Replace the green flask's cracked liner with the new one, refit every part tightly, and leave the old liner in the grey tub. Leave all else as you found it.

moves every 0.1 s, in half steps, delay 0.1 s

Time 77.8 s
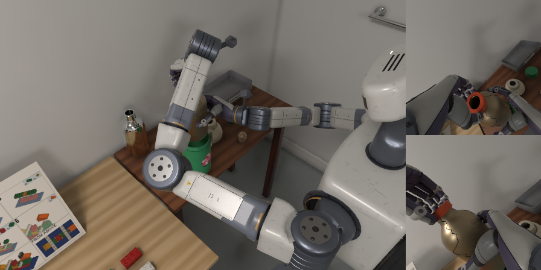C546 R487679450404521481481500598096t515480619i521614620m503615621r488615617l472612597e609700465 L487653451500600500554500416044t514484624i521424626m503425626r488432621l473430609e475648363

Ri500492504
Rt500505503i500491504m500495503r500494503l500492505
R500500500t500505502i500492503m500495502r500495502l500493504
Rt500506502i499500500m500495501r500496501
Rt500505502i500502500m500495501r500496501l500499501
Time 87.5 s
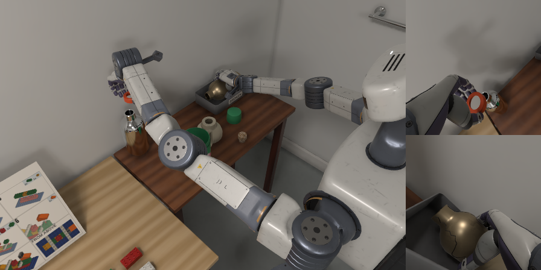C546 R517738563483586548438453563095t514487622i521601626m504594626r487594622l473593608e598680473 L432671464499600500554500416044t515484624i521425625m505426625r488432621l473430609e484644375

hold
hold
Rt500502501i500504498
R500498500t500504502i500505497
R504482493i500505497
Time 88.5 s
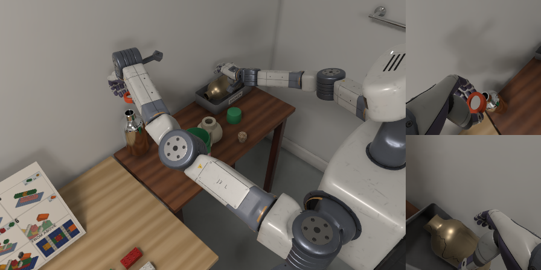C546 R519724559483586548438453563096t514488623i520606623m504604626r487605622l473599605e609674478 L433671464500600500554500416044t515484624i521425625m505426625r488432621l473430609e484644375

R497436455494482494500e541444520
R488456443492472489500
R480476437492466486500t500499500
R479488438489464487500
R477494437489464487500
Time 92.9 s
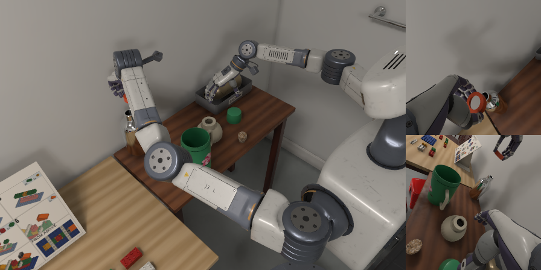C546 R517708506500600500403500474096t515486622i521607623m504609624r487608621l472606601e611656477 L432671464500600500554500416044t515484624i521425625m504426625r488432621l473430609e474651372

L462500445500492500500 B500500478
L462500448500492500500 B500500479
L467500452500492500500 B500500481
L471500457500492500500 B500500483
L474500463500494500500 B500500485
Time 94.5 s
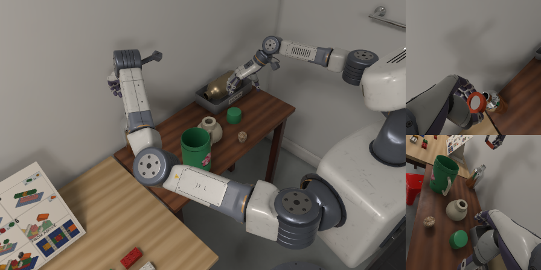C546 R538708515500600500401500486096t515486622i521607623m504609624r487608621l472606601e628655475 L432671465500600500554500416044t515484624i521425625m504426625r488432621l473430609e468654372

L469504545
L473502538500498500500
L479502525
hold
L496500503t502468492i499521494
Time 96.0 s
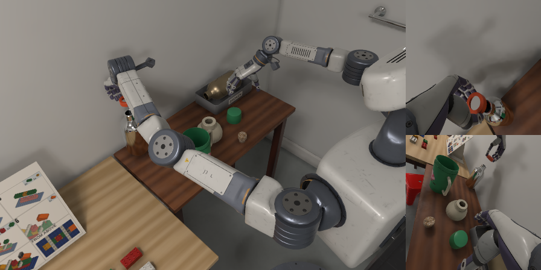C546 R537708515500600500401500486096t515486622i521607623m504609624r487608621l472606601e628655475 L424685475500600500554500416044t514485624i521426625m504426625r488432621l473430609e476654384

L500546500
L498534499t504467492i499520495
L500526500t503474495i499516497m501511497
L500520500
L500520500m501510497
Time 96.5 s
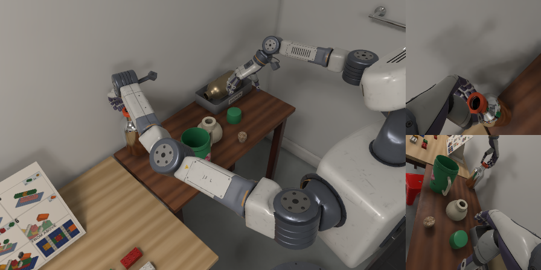C546 R538708515500600500401500486096t515486622i521607623m504609624r487608621l472606601e628655475 L424697475500600500554500416044t514485625i521426625m505426625r488432621l473430609e476661383

L500528500t503469493i499517496m501511497
L500534500t503466492i499519495m500512497
L500530500t504463490i499521494m500513497
L500520500
Lm501513496
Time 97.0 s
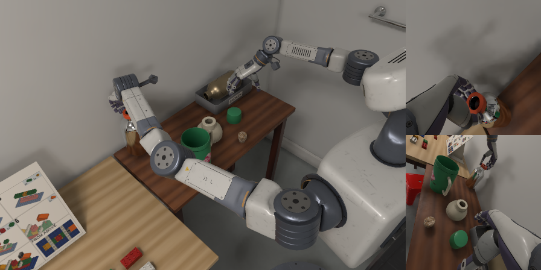C546 R538708515500600500401500486096t515486622i521607623m504609624r487608621l472606601e628655475 L424699475500600501554501416044t513485624i521426625m504426625r488432621l473430609e476662383

hold
hold
L499504502
L500490500
L502474501
L505456498t505466491i499519495
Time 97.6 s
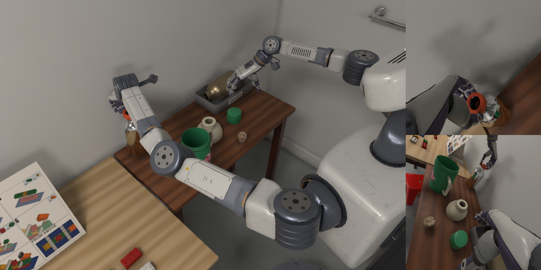C546 R538708515500600500401500486096t515486622i521607623m504609624r487608621l472606601e628655475 L424699475500600500554500416044t514485625i521426625m504426625r488432621l473430609e476662383

L517430493t505465491i499520495e487474486
L527412487t504463490i499521495e482468479
L535400485
L538396484i499521494
L540392485
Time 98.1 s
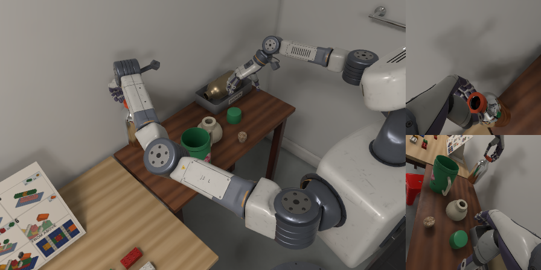C546 R538708515500600500401500486096t515486622i521607623m504609624r487608621l472606601e628655475 L428685474500600500554500416044t516485625i521426625m504427625r488432621l473430609e472656379

L541392483
L547396480
L556408476
L574432469
L589460462
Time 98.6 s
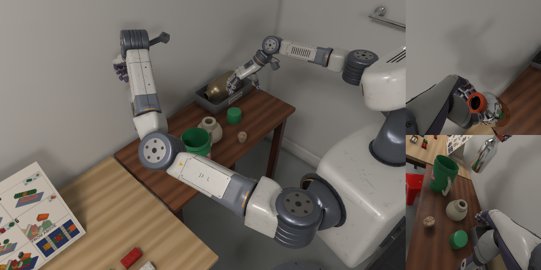C546 R538708515500600500401500486096t515486622i521607623m504609624r487608621l472606601e628655475 L441656469500600500554501416044t516485625i521426625m504427625r488432621l473430609e471647377

L598482458t501463489e482514470
L603492458e485514474
L604498459e488512480
L604500459
L599498460
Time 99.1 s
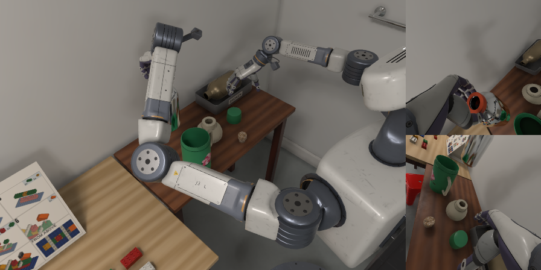C546 R537708515500600500401500486096t515486622i521607623m504609624r487608621l472606601e628655475 L465651459499600501554501416044t514485625i521426625m504426625r488432621l473430609e467650371

L592498461e497496496
L571498470e498482495
L550500479e496476491
L525500491t504464490e496484491
hold
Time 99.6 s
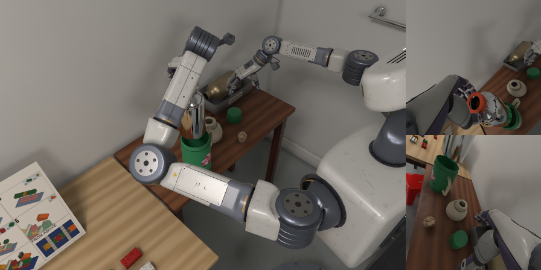C546 R538708515500600500401500486096t515486622i521607623m504609624r487608621l472606601e628655475 L485651451499600500554501416044t514485625i521425625m504426625r488432621l473430609e466648369

hold
hold
hold
hold
hold
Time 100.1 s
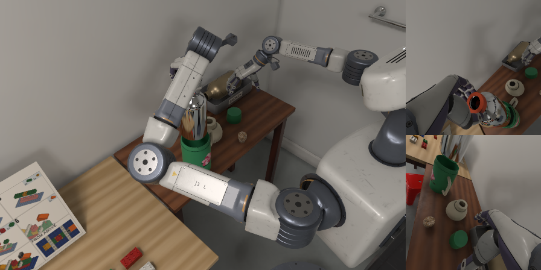C546 R537708515500600500401500486096t515486622i521607623m504609624r487608621l472606601e628655475 L487651450500600500554500416044t515485625i521425625m504426625r488432621l473430609e466647368

L502498501
L504496505 B500500503
L510496510500502500500 B500500506
L515498515500504500500 B500500509
L519498519500506500500 B500500512
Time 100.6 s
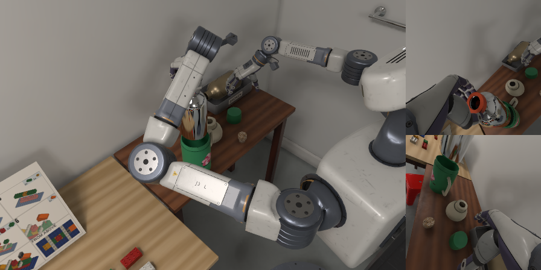C546 R536708515500600500401500485096t515486622i521607623m504609624r487608621l472606601e626655475 L487651450500600500554500416044t515485625i521425625m504426625r488432621l473430609e466647368

L522498523500506500500 B500500515
L527498526500508500500 B500500517
L529498530500508500500 B500500519
L533498532500508500500 B500500521
L534498534500508500500 B500500522
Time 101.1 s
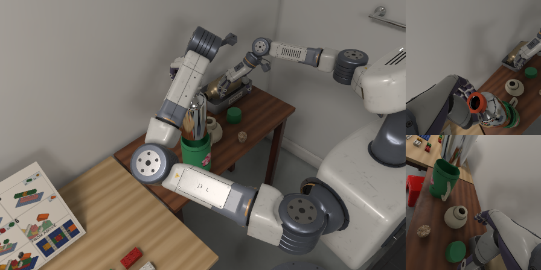C546 R527708510500600500402500480096t515486622i521607623m504609624r487608621l472606601e619655476 L487651450500600500554500416044t515485625i521425625m504426625r488432621l473430609e468647367

L536498535500510500500 B500500522
L537496536502510501500 B500500522
L536496535502510501500 B500500522
L536496535500508500500 B500500522
L533498532500508500500 B500500521
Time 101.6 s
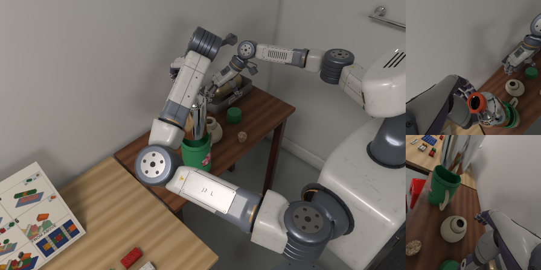C546 R514708504500600500404500472096t515486622i521607623m504609624r487608621l472606601e608655478 L487651450500600500554500416044t515485625i521425625m504426625r488432621l473430609e471646364

L531498531500508500500 B500500519
L527498526500508500500 B500500517
L526496523500506500500 B500500515
L521496520500506500500 B500500513
L516498516 B500500510
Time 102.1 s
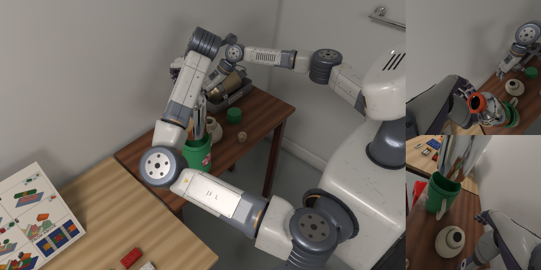C546 R503708498500600500406500466096t515486622i521607623m504609624r487608621l472606601e599655478 L487651450500600500554500416044t515485625i521425625m504426625r488432621l473430609e474645363

L510498510 B500500507
L506498506
hold
hold
hold
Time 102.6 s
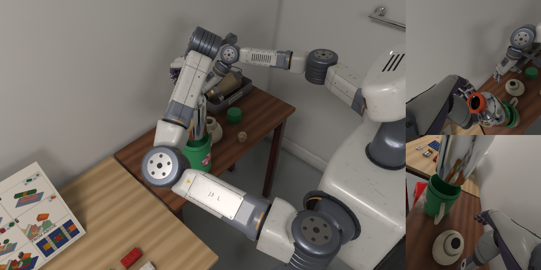C546 R499708495500600500407500463096t515486622i521607623m504609624r487608621l472606601e596655478 L487651450500600500555500416044t515485625i521425625m504426625r488432621l473430609e475644362

hold
L499498497500502500500
hold
hold
L502496501
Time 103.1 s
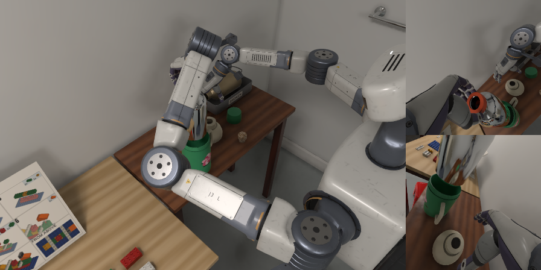C546 R499708495500600500407500463096t515486622i521607623m504609624r487608621l472606601e596655478 L487651450500600500554500416044t515485625i521425625m504426625r488432621l473430609e475645362

hold
hold
hold
R501514498t500505502i500496502m500494501r500494501l500495503 L501506498
R501528498t500511502i500490502m500488501r500488501l500490505 L501516498503500499500
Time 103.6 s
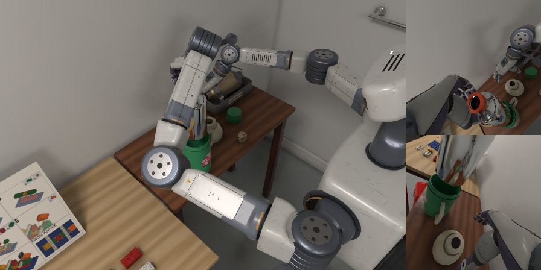C546 R499708495500600500407500463096t515486622i521607623m504609624r487608621l472606601e596655478 L487651450500600500554500416044t515485625i521425625m504426625r488432621l473430609e475644362

R501538498t500511502i500489502r500488500l500491505 L498524499503498499500
R500538500r500495500l500493503 L497526501
R503540499t500505500i500495500m500495500r500495500l500499500 L500530500
R503538499i500499500m500499500l500498501 L503534499
R503540499t500515501i500493501m500496500 L503534499
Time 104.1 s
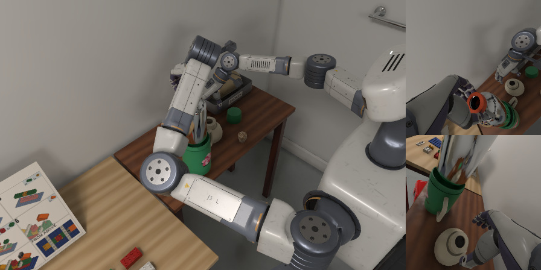C546 R499717495500600500407500463082t515498624i521595626m504596625r487596622l472595607e596660477 L487657450500600501555501416044t515485625i521425625m504426625r488432621l473430609e474649361

R503538499500498500500t500506500i500497500 L500538500
R503536499t501518500i500490500m500493500 L498554499
R500530500t500493499i500502499m500499500 L501572498
R498526499 L501584498
R498522499 L501588498e495546479
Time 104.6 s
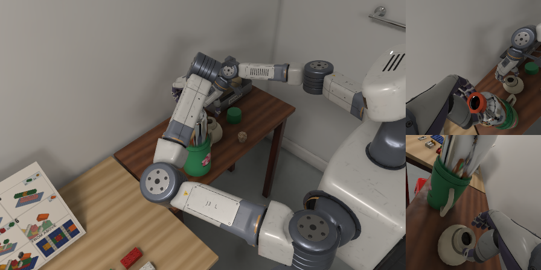C546 R500726495500600500407500462060t516513625i521587626m504590625r487593622l472594608e595665476 L487670450500600501555501416044t515485625i521425625m504426625r488432621l473430609e473657358

R501518498e496502498 L499586497e495544479
R503518499t500499500 L501578498e499540481
R502518501 L500560500
R500518500 L500540500
R500510500 L500526500
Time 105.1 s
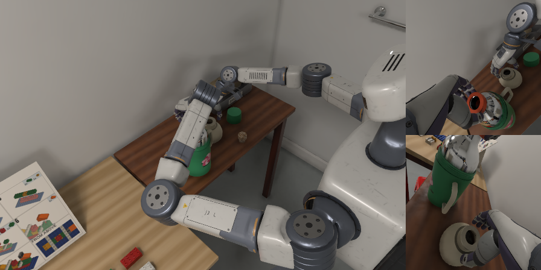C546 R500732495500600500407500462075t515501624i521592625m504592625r487593622l472594608e594667475 L487691450500600501555501416044t515485625i521425625m504426625r488432621l473430609e473668354

L501520498
L501520498497500501500
L500520500
R500500500 L502520501
hold
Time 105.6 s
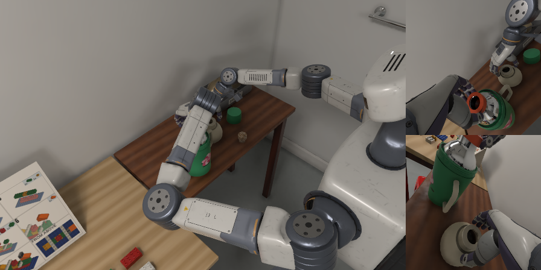C546 R500733495500600500407500462075t515502624i521592625m504592625r487593622l472594608e593668475 L487696450500600501555501416044t515485625i521425625m504426625r488432621l473430609e473671353

hold
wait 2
L499500502500500500500
hold
hold
R500500500
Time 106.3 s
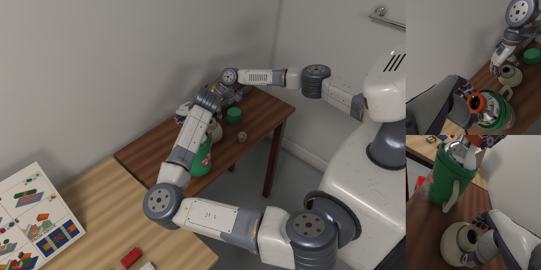C546 R500733495500600500407500462075t515502624i521592625m504592625r487593622l472594608e594668475 L486696450500600501555501416044t515485625i521426625m504426625r488432621l473430609e473671353

hold
L500498500
hold
hold
hold
hold
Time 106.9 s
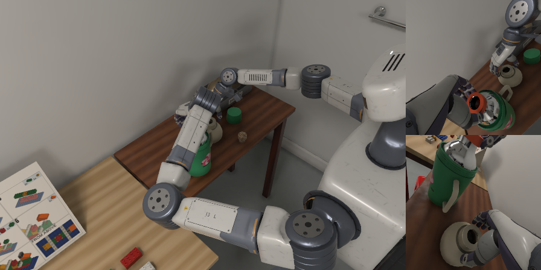C546 R500733495500600500407500462075t515502624i521592625m504592625r487593622l472594608e594668475 L486696450500600501555501416044t515485625i521426625m504426625r488432621l473430609e473671353

L500498500
hold
hold
Rt500503500i500497500m500497500r500498500l500498501 L500500500t502467492i499519496m500512497
Rt500506500i500494500m500495500r500495500l500496502 L501508498t501485498i500509499m500505499
Ri500494500m500495500l500496501 L502516496498500499500t500501500i500499500m500499500
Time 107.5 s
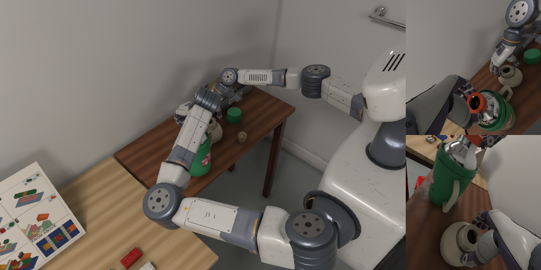C546 R500733495500600500407500462074t515502624i521591625m504591625r487592622l472593608e594668475 L486696450500600501555501416044t515485625i521425625m504426625r488432621l473430609e473671353

Rt500505500i500494500m500495500r500495500l500495501 L502518496t500503500i500498500m501498500r500497500l500497500
Rt500505500i500494500m500495500r500495500l500494500 L501518498t500505500i500496500m501496500r500495500l500495500
Rt500505500i500494500m500495500r500495500l500494500 Lt500512499i500488500m500488500r500485500l500482500
Rt500505500i500495500m500495500r500495500l500495500 Lt500520499i500476500m500476500r500476501l499476497
Rt500499500i500500501m500495500r500495500l500495500 Lt501525497i500469495m500472499r500464498l499473491
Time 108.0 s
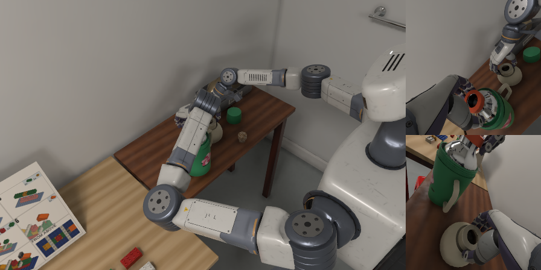C546 R500733495500600500407500462056t515510624i521582625m504582625r487583622l472583609e594668475 L487699450500600500555500416064t515494624i521415626m504416626r488421622l473417610e473672353

Rt500499500i500501500m500495500r500495500l500495500 Lt501525493i500470489m500471492r500464491l500475486
Rt500502500i500499500m501500500r500495500 Lt499519491i500483491m500481492r500476491
Rt500516499i500492499m500498500 Lt498510494m500489494l500488491
Rt501528496i499486499m500495499 Lt499504497
Rt502533493i499483497m500491498 Lt501501499
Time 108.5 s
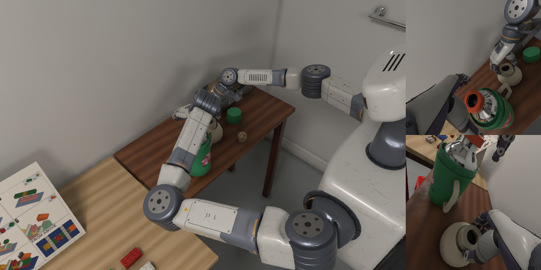C546 R500733495500600500407500462054t515511624i521581625m504580625r487577622l472578609e594668475 L487699450500600500555500416096t514524616i521382616m504382618r488381614l472387595e473672353

Ri499482497
Rt503531493i500479497m500488498r500497500l500498500 L500498500
Rm500488497 L500482500
L500460500
L502450492505496498500
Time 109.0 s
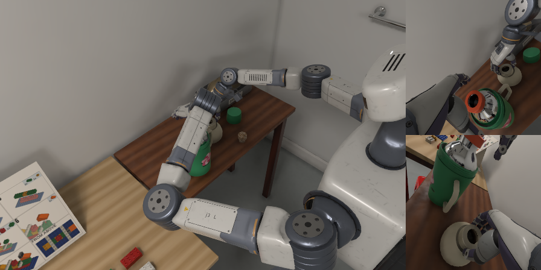C546 R500733495500600500407500462052t515514624i521581626m504580625r487574622l472576609e594668475 L487697450500600500555500416096t515525615i521381616m504381618r488381614l472384593e473672353

L503454479515488494500
L502472467522482489500
L500488462527480487500
L501496460528478486500
L503498461528478486500
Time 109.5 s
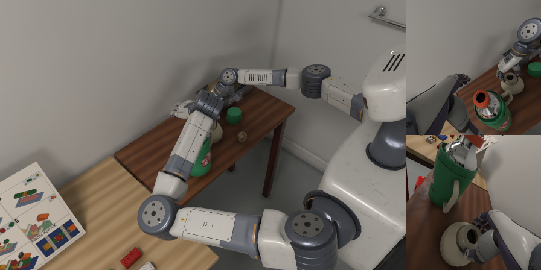C546 R500733495500600500407500462051t515514624i521581626m504580625r487573622l472576609e594668475 L487688444506598517565509425096t515525615i521381616m504381618r488381614l472384593e471672346

R500486500 L506498460528478486500
R500468500 L504500459529478488500e497530442
R500440500500496500500 L504500459529478488500e499528443
R503418499500488500500 L504500459528478486500
R501398498500484500500 L505502462528478486500
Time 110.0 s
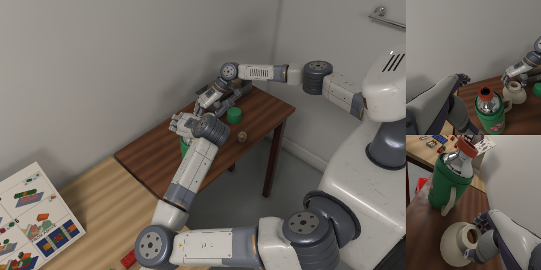C546 R500725495500600500408500460051t515514624i521581626m504580625r487573622l472576609e594665476 L489687435511589544580518443096t515525615i521381616m504381618r488381614l472384593e470681331

R502390496500480500500 L505506466528478486500
R502384496500478500500e484440500 L504518472528478486500
R503384499500478500500 L503532479528478486500
R501382498500480500500 L502546488530476487500
R502384496499480497500 L501556494529476488500
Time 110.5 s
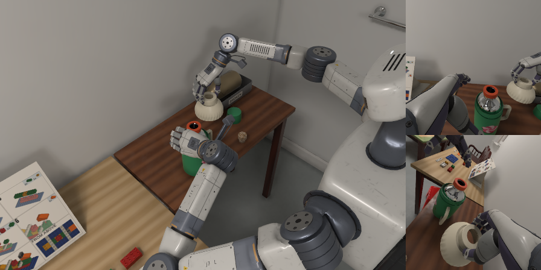C546 R500696494499600500417500444051t515514624i521581626m504580625r487573622l472576609e593652476 L490691428509573567592519466096t515525615i521381616m504381618r488381614l472384593e474691318

R495390479499476497500 L502564501527478487500e543560471
R488398459500472500500 L501566503528478486500e547558473
R476426430500470500500 L499566502530478487500e552560476
R470456409500470500500 L502564501530478487500e559562480
R463480391500470500500 L502566501530476487500e563560484
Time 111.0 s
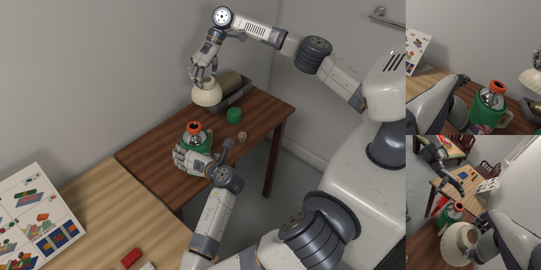C546 R498673486500600500430500429051t515514624i521581626m504580625r487573622l472576609e584639471 L490705429502555583598515487096t515525615i521381616m504381618r488381614l472384593e485707311

R462492390500472500500 L501566503530476487500e566554488
R464498394500474500500 L501564503527478487500e564548491
R465498397498474499500 L502560501526480489500e564544496
R471498416498478499500 L502548501521482491500e552534501
R479498438500484500500 L502534501515488492500
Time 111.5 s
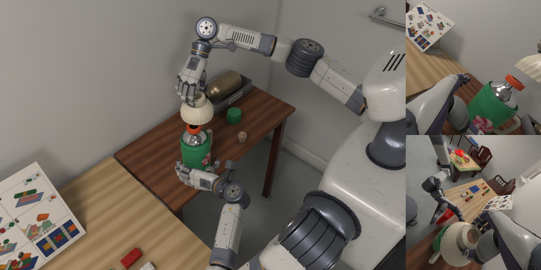C546 R489670456500600500452500412051t515514624i521581626m504580625r487573622l472576609e575638465 L490722430488531594599503511096t515525615i521381616m504381618r488381614l472384593e502720308

R489498467500492500500 L502518501509492496500
R496500486 L502508501
hold
hold
hold
L498504517
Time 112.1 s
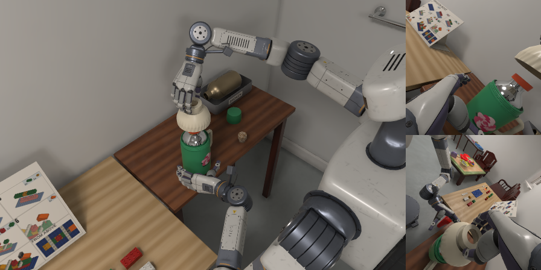C546 R487670450500600500457500410051t515514624i521581626m504580625r487573622l472576609e571638462 L490725430484526595599500516096t515525615i521381616m504381618r488381614l472384593e507724308

L495508534
L494510545500502500500
L494510545
L493510542e500502538
L495510538e500500538
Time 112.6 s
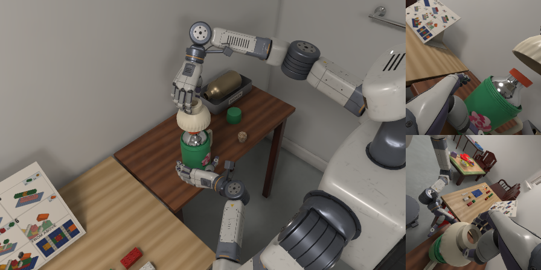C546 R487670450500600500457500410051t515514624i521581626m504580625r487573622l472576609e572638462 L489727437485526595599500515096t515525615i521381616m504381618r488381614l472384593e508725315

L495510538e501500537
L495510538
L495510534
L495508529
L498504517
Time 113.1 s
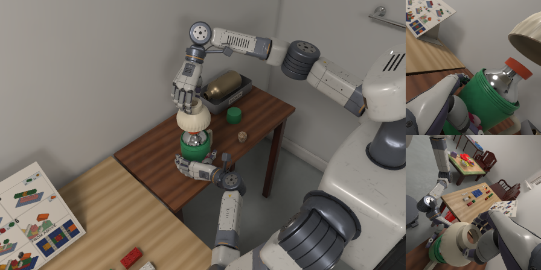C546 R487670450500600500457500410051t515514624i521581626m504580625r487573622l472576609e572638462 L487730448485526595599500515096t515525615i521381616m504381618r488381614l472384593e509725325

hold
hold
hold
Lt500496503i500505503m500505503r500504503l500503503
Lt500495503
Li500504503m500505503r500505503l500503503
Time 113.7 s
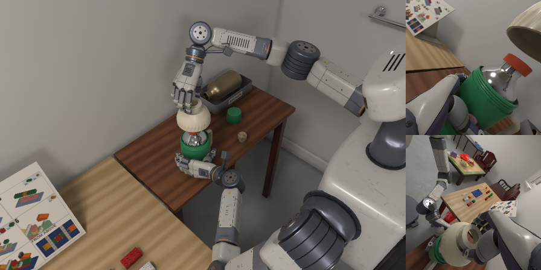C546 R487670450500600500457500410051t515514624i521581626m504580625r487573622l472576609e572638462 L487730450485526595599500515096t515523617i521384618m504384619r488382615l472385594e509725327

Li500503502m500504503r500505503l500504504
Lt500503498i500504503m500504503r500505503l500505504
Li500505503m500505503r500504503
Li500505503m500505503r500505503l500505503
Li500501500m500505502r500505502l500507505
